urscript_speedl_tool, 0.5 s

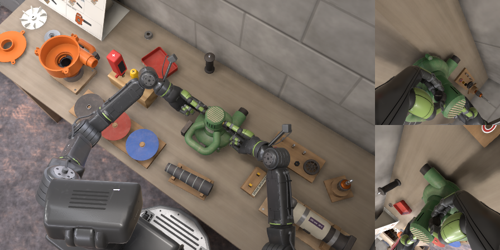R 83 1217 457, -79 1 61, 12 98 15, 14, tips 17 32 124, 23 61 125, 6 62 125, -10 40 61, -20 39 55. L -5 1218 520, 79 0 -61, -20 -95 -25, 15, tips 14 -31 124, 24 -61 125, 6 -60 124, -10 -40 61, -21 -40 55. Base. Camera 1363, -5 93 36, 100 5 0

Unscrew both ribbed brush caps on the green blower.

speedl(in_tool([-0.002, -0.001, 0.001, 0.01, -0.01, -1.70]), a=5) # right
rq_move(255) # right
set_thumb([-0.007, -0.027, 0.015]) # right
set_index([0.003, 0.014, 0.006]) # right
set_middle([0.000, 0.016, 0.009]) # right
set_ring([-0.002, 0.002, -0.007]) # right
set_little([-0.002, 0.003, -0.005]) # right
speedl(in_tool([-0.001, 0.001, 0.001, 0.01, -0.01, -1.72]), a=5) # left
rq_move(253) # left
set_thumb([-0.001, 0.021, 0.010]) # left
set_index([0.002, -0.012, 0.004]) # left
set_middle([0.001, -0.012, 0.006]) # left
set_ring([0.000, -0.002, -0.005]) # left
set_little([-0.002, -0.002, -0.005]) # left
set_base([0.000, 0.000, 0.000])
